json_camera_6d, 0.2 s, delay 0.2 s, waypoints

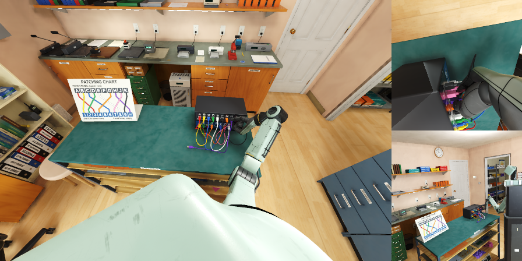R 235 -63 826, -66 -40 64, -3 86 50, 0, tips 14 50 146, 21 73 150, 8 54 76, -14 52 67. Base. Head 59 52. Camera 1606, 0 -62 -79
{"arm": {"position": [0.235, -0.063, 0.826], "rotation": [0.748, -0.311, 0.587, -0.034, 0.864, 0.502], "gripper": 0.000, "thumb": [0.014, 0.050, 0.146], "index": [0.021, 0.073, 0.150], "middle": [0.008, 0.054, 0.076], "ring": [-0.014, 0.052, 0.067]}, "base": [0.000, 0.000, 0.000], "head": [1.030, 0.907]}

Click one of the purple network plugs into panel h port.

{"arm": {"position": [0.231, -0.069, 0.831], "rotation": [0.781, -0.296, 0.549, -0.038, 0.856, 0.516], "gripper": 0.000, "thumb": [0.024, 0.077, 0.134], "index": [0.028, 0.039, 0.135], "middle": [0.008, 0.053, 0.076], "ring": [-0.014, 0.052, 0.067]}, "base": [0.000, 0.000, -0.001], "head": [1.029, 0.907]}
